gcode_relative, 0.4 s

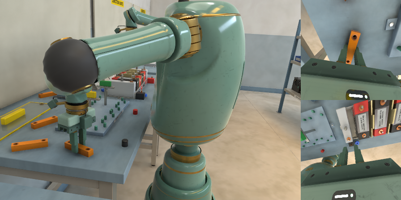R 328 -378 230, -1 0 -100, -1 -100 0, 20. L 349 250 16, 0 0 -100, -36 -93 0, 21. Base. Camera 46 879 397, 12 -95 -30, -99 -15 5

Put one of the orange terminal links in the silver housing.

T2 G91 G1 X-1.6 Y0.0 Z23.3 A0.0 B0.0 C-0.5 S9.9
